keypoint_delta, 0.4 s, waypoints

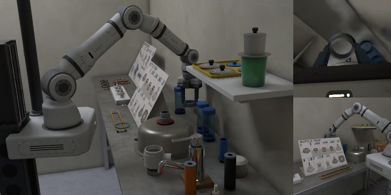R 186 528 1705, -1 100 0, 87 0 -49, 56. Base. Camera 1450, -1 28 96, 100 5 0

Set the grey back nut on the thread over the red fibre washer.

R490426450507500489492500510 B500500500
